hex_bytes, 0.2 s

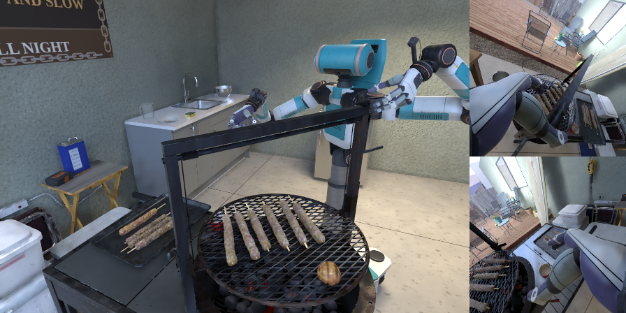R 21 376 1274, 9 56 -82, -99 12 -3, 93, tips 15 -10 122, 24 103 119, 6 105 123, -9 32 79, -19 32 73. L 431 183 886, -80 49 36, 23 -31 92, 93, tips 15 8 122, 23 -102 120, 6 -103 123, -9 -31 79, -18 -32 71. Camera 781, -2 38 93, 100 4 0

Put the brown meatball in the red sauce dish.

80A7FC8027FF8008010008008008008008008008008008008008008008008008007DA6DB6FC8277A285F2CE8017A180180084A815800858800800800800800800800
